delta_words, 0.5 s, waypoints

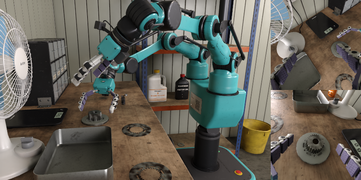R -160 305 793, -17 53 -83, -98 0 20, 116. L -152 142 648, -67 71 23, 33 0 94, 110. Camera 344, 0 27 96, 100 1 0

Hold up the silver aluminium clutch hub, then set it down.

R right 10 up 77 away 43 tipaway 5 tipright 1 L right 0
